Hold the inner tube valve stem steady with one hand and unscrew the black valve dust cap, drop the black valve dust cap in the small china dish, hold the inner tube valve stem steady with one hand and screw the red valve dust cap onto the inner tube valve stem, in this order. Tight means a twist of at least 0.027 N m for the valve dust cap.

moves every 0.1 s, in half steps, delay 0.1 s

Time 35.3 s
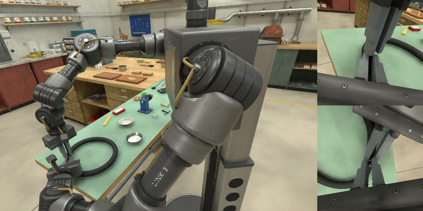C527 R393627388500600500447500415009e427522429 L393632389463526589592500538009e476603306

R500500500500502500514
R500500500500500500508
hold
hold
hold
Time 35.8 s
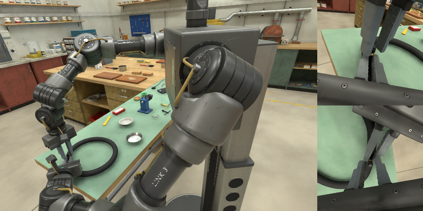C527 R393627388500600500447500415023e427523429 L393632389463526589592499538009e476603306

hold
R501498498500526500500
R500498500500570500500
R502500501500604500500
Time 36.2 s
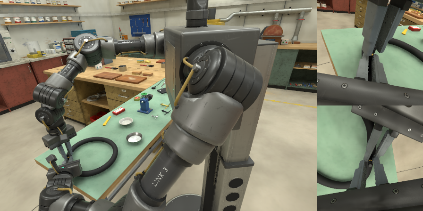C527 R393627388500600500442500419017e427523429 L393632389463526589592499538009e476603306

R500500500500616500500
R500500500500618500500
R499500502500618500500
R502500501500618500500
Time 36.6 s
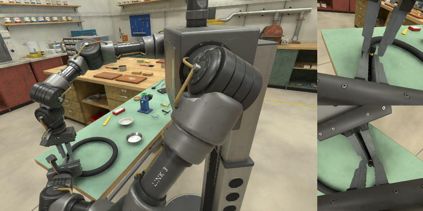C527 R393627388500600500402500483017e426528432 L393632389463526589592499538009e476603306

R500500500499618502500
R500500500499618502500
R500500500500618500500e501516503
R500500500500618500500e501504498
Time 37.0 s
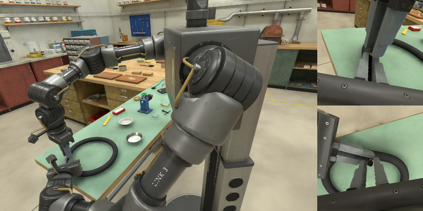C527 R393627388500600500428500569017e426535434 L393632389463526589592499538009e476603306

R503500499500618500500e499502497
R502500501500620500500e498504499
R500500500500620500500e501500498
R500500500500618500500e501496498
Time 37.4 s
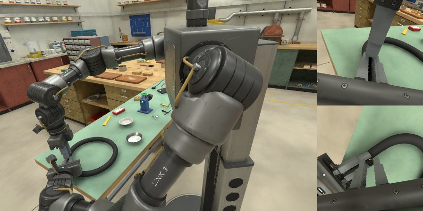C527 R393627388500600500493500600017e426535434 L393632389463526589592499538009e476603306

R500498500500618500500e502496501
R502500501500616500500e501500503
R500500500500618500500e502500501
R500500500500620500500e501498498
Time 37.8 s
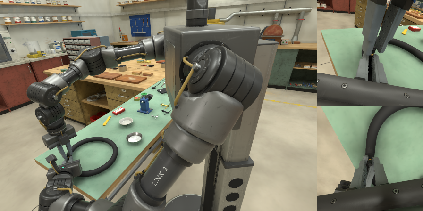C527 R393627388500600500569500573017e426535434 L393632389463526589592499538009e476602306

R500498500500620500500e499498497
R500500500500618500500e502498501
R500500500500618500500e502500501
R502500501500618500500e500500500
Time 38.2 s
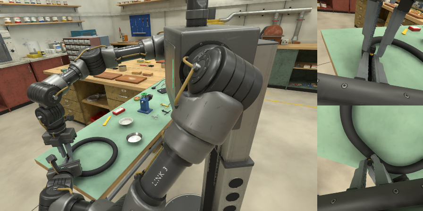C527 R393627388500600500599500487017e426535434 L393632389463526589592499538009e476602306

R502500501500618500500e500500500
R500500500500618500500e502500501
R500500500500620500500e502498501
R500500500500594500500
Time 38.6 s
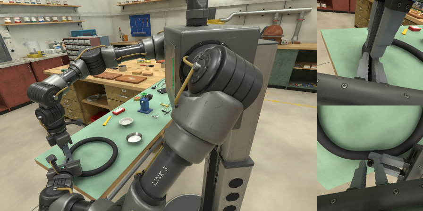C527 R393627388500600500565500424017e426535434 L393632389463526589592499538009e476602306

R500498500500548500500
hold
hold
R500500500500500500483
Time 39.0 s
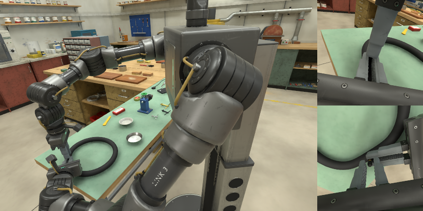C527 R393627388500600500528500404017e426535434 L393632389463526589592499538009e476603306

hold
hold
hold
hold
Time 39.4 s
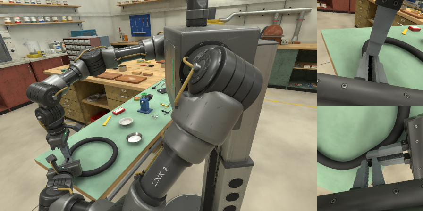C527 R393627388500600501527501404009e426535434 L393632389463526589592499538009e476603306

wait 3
R501500498500454500500
R501500498500406500500
R502500501500382500500
R502498501498382499500e499466497
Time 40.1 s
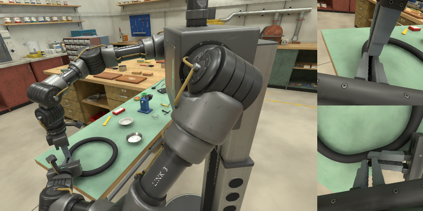C527 R393627388500600501564501423009e426534433 L393632389463526589592500538009e476603306

R500498500498382499500
R501498498500382500500
R501500498500382500500
R503500499500382500500e502490496
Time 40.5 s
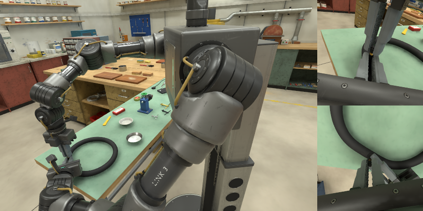C527 R393627388500600500600500496009e426528432 L393632389463526589592500538009e476603306

R502500501500380500500e499500502
R500500500500382500500e499504502
R500500500498384499500
R501500498498384499500e499498502
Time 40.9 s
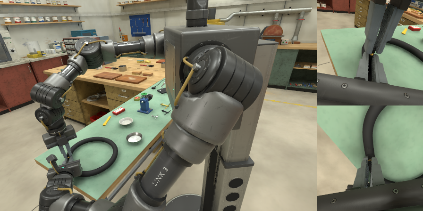C527 R393627389500600501570500572009e427526431 L393632389463526589593500538009e476603306

R501498498500382500500e497504501
R503500499500382500500e499504502
R502500501498380499500e496500505
R500500500498382499500e497498503
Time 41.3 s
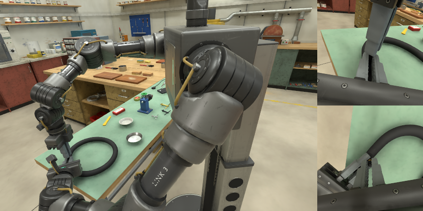C527 R393627388500600501494499600009e427526431 L393632389463526589593500538009e476603306

R500500500500382500500e498498499
R502500501500382500500e497498501
R502500501500382500500e498500504
R502500501498380499500e498504504 L500500500
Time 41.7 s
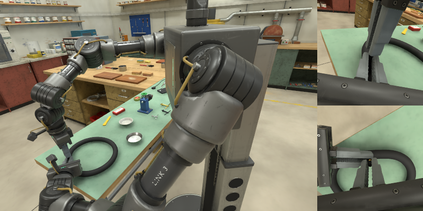C527 R393627388499600501416499554009e427525431 L393632389463526589593500538009e476602306

R500500500498382499500e498504504 Le499500502
R500500500500382500500e500498500
R502502501500382500500e498502504
R500498500501382498500e498502499
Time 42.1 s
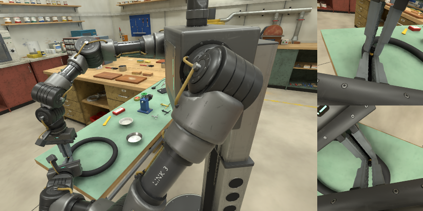C527 R393627388499600500401499484009e426526431 L393632389463526589592500538009e476603306

R500500500501384498500
R502500501500390500500
R502498501500428500500
R502498501500470500500
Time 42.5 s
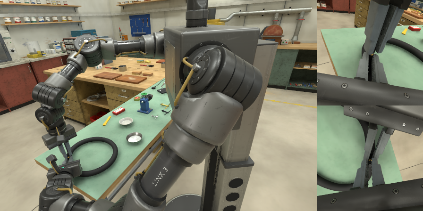C527 R393627388500600500444500417009e427523430 L393632389463526589592500538009e476603306

R500500500
hold
hold
R502500501500500500514
R502500501500500500508
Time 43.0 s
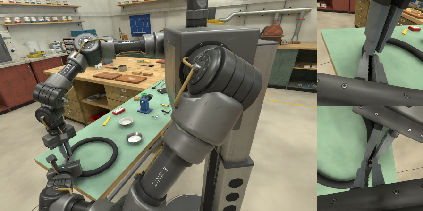C527 R393627388500600500446500416009e427523430 L393632389463526589592499538009e476603306

hold
hold
R500498500500526500500
R500498500500570500500
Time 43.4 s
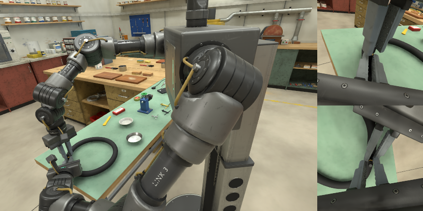C527 R393627388500600500447500416017e427523430 L393632389463526589592499538009e476603306

R500500500500604500500
R498500499500616500500
R500500500500618500500
R500500500500618500500
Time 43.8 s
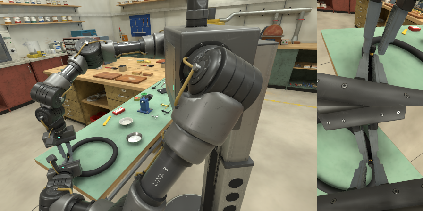C527 R393627388500600500407500463017e426527432 L393632389463526589592499538009e476603306

R502500501500616500500
R500500500500618500500
R500500500500618500500
R500500500500618500500e501512503
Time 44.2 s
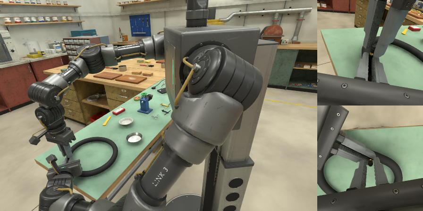C527 R393626388500600500410500544017e426533434 L393632389463526589592499538009e476603306

R500500500500618500500e500500500
R500500500502616501500e503496497
R503500499500618500500e498500499
R501500498500618500500e502500501
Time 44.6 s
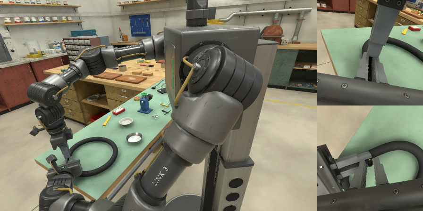C527 R393627388500600500472500596017e426535434 L393632389463526589592499538009e476603306

R500500500500620500500e499500497
R500498500500618500500e499498497
R502500501500618500500e498500499
R502500501500620500500e498500499
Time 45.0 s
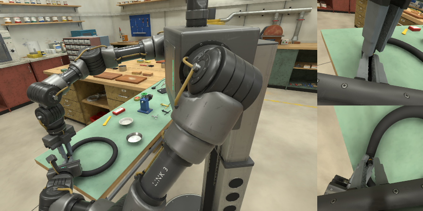C527 R393627388500600500552500585017e426534434 L393632389463526589592499538009e476603306

R500500500500618500500e502498501
R500498500500616500500e499498497
R500498500500618500500e500500500
R500500500500620500500e502500501
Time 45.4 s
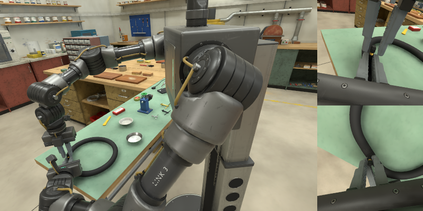C527 R393627388500600500598500519017e426534434 L393632389463526589592499538009e476603306

R500500500500620500500e502500501
R502500501500618500500e501500503
R502500501500618500500e501500503
R500500500500618500500e502500501
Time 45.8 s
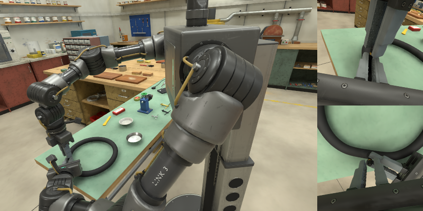C527 R393627388500600500579500439017e426534434 L393632389463526589592499538009e476603306

R500500500500594500500
R500500500500548500500
hold
hold
